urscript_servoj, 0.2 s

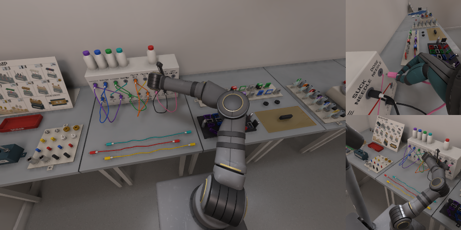R joints 31 63 79 87 66 -92 -4, 635 27 181, 78 0 -62, -15 -97 -19, 0, tips 13 31 105, 14 46 106, 6 37 54. Torso joints 568. Base. Head -10 51. Camera 15 146 675, 62 -11 -78, -17 -98 0
servoj([0.5359, 1.1076, 1.3724, 1.5209, 1.1511, -1.5997, -0.0645])
rq_move(255)
set_thumb([0.013, 0.031, 0.105])
set_index([0.014, 0.046, 0.106])
set_middle([0.006, 0.037, 0.054])
set_torso([0.568])
set_base([0.000, 0.000, 0.0000])
set_head([-0.1743, 0.8891])

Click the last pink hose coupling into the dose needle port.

servoj([0.4740, 1.1259, 1.3311, 1.4484, 1.1290, -1.6147, -0.0540])
set_thumb([0.013, 0.038, 0.103])
set_index([0.015, 0.038, 0.103])
set_middle([0.006, 0.037, 0.055])
set_base([0.000, 0.000, -0.0003])
